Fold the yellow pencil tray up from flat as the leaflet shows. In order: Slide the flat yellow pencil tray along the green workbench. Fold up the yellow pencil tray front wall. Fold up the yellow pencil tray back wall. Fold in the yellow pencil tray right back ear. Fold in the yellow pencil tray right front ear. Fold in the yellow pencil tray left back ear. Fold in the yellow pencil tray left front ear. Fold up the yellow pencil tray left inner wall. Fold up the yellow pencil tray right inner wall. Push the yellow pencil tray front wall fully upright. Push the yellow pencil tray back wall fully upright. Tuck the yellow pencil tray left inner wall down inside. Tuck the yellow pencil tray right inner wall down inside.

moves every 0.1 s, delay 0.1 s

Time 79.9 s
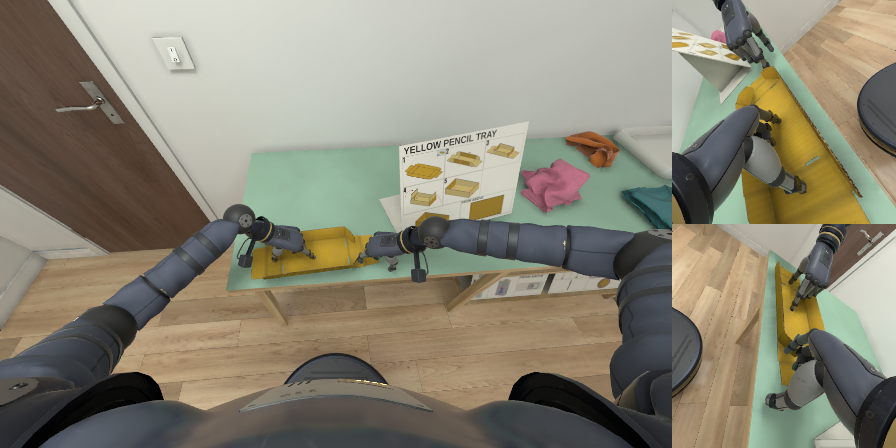C555 R527659328500600500405500530049t515503624i516590625m506544574r490540566l479539560e614576288 L467664335500600501400500492070t515511623i515395624m506457575r490460566l478461560e398610272 E500555

R481496510
R480499505
R480501499
R481502495
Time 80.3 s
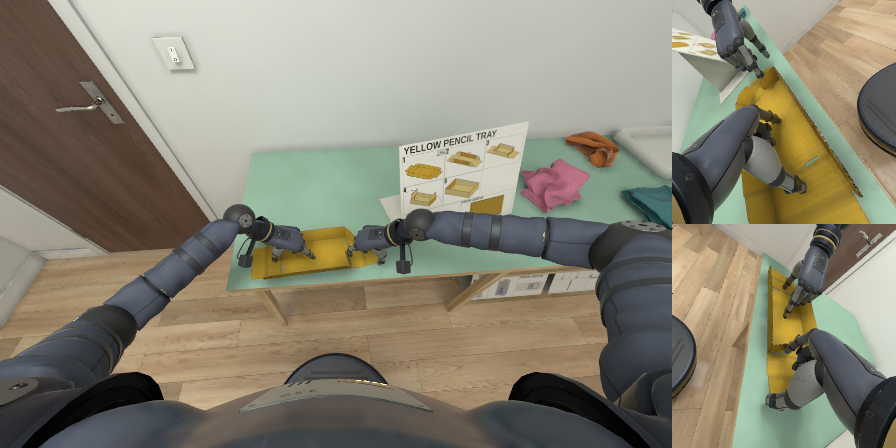C555 R519657330500600500405500530049t515503624i515591625m506544574r490540566l479539560e608578293 L467664335499600501400500492070t515511623i515395624m506457575r490460566l478461560e398610272 E500555

R489502497
R513501508e505492499
R533498519
R540492523
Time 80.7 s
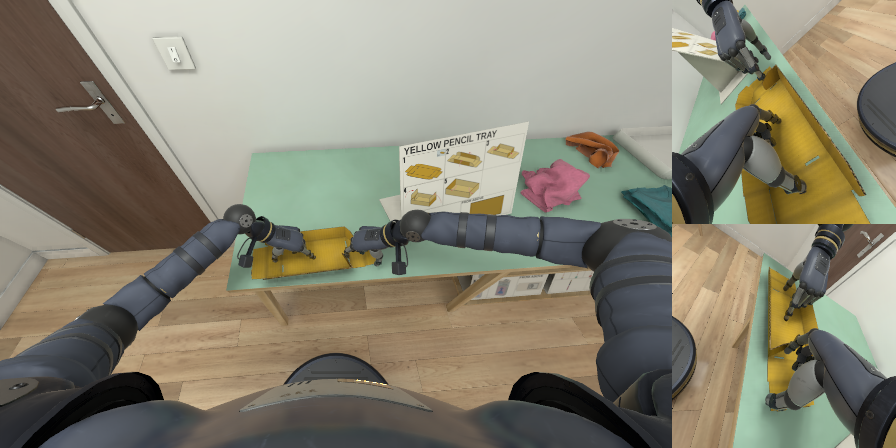C555 R520657332500600500405500530049t515503624i515591625m506544574r490540566l479539560e607579294 L467664335499600501400499492070t515511623i515395624m506457575r490460566l478461560e398610272 E500555

R533490519
R518494511
hold
hold
